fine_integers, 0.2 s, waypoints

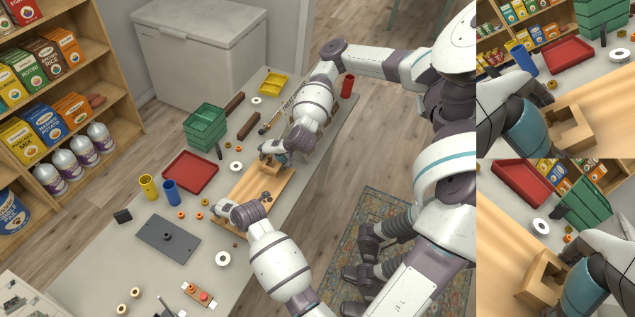R 553 -147 853, -5 -18 -98, 95 -30 0, 80, tips 21 10 153, 29 113 158, 6 109 154. L 646 158 853, -5 -17 -98, -96 29 0, 78, tips 22 -8 154, 30 -106 155, 5 -106 155. Base. Camera 400 717 1907, 22 -61 -76, -96 -28 -6
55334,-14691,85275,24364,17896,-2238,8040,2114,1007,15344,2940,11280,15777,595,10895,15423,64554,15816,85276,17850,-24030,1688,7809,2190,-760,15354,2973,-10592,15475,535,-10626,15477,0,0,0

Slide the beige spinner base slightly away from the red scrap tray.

53227,-13983,85274,24422,17989,-2104,6488,2240,3378,15147,2924,10750,15860,599,9495,15281,64531,15723,85276,16981,-24611,1610,6364,2235,-3435,15131,2968,-8873,15377,554,-9623,15374,-4,-1,-2
